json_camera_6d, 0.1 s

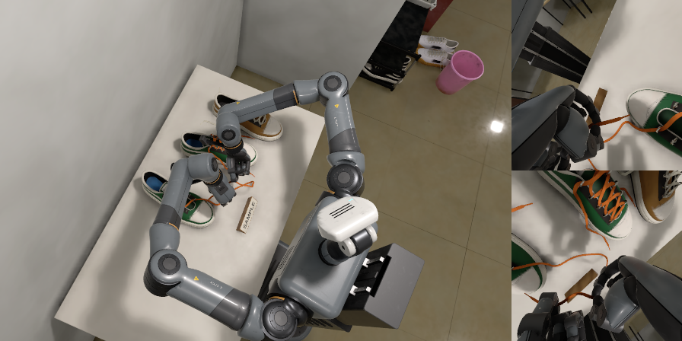R -67 40 1359, 0 98 18, 34 -17 93, 0, tips 17 39 108, 24 50 110, 6 45 63, -14 43 56. L -126 78 1365, -13 0 99, -64 -76 -8, 0, tips 17 -39 107, 24 -51 109, 6 -45 63, -14 -43 56. Base. Camera 1452, 11 -34 -93
{"right": {"position": [-0.067, 0.040, 1.359], "rotation": [-0.942, -0.060, 0.330, 0.336, -0.169, 0.927], "gripper": 0.000, "thumb": [0.017, 0.039, 0.108], "index": [0.024, 0.050, 0.110], "middle": [0.006, 0.045, 0.063], "ring": [-0.014, 0.043, 0.056]}, "left": {"position": [-0.126, 0.078, 1.365], "rotation": [-0.757, 0.644, -0.105, -0.639, -0.765, -0.084], "gripper": 0.000, "thumb": [0.017, -0.039, 0.107], "index": [0.024, -0.051, 0.109], "middle": [0.006, -0.045, 0.063], "ring": [-0.014, -0.043, 0.056]}, "base": [0.000, 0.000, 0.000]}

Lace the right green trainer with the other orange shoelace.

{"right": {"position": [-0.080, 0.058, 1.379], "rotation": [-0.936, -0.027, 0.351, 0.350, -0.161, 0.923], "gripper": 0.000, "thumb": [0.019, 0.046, 0.104], "index": [0.024, 0.044, 0.105], "middle": [0.006, 0.045, 0.063], "ring": [-0.013, 0.043, 0.056]}, "left": {"position": [-0.139, 0.099, 1.373], "rotation": [-0.794, 0.548, -0.263, -0.547, -0.833, -0.085], "gripper": 0.000, "thumb": [0.018, -0.044, 0.105], "index": [0.024, -0.046, 0.106], "middle": [0.006, -0.045, 0.063], "ring": [-0.013, -0.042, 0.056]}, "base": [0.000, 0.000, 0.000]}
